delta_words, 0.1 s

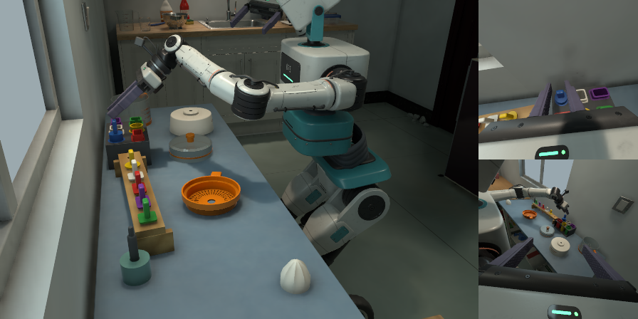R 35 208 1619, -51 42 -75, -85 -11 52, 128. L -363 377 1125, -74 64 -21, -27 0 96, 34. Base. Camera 546, 0 43 90, 100 0 0

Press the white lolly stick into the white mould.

R right 0 L right 10 up 22 near 17 tipaway 0 open 4 B500500500
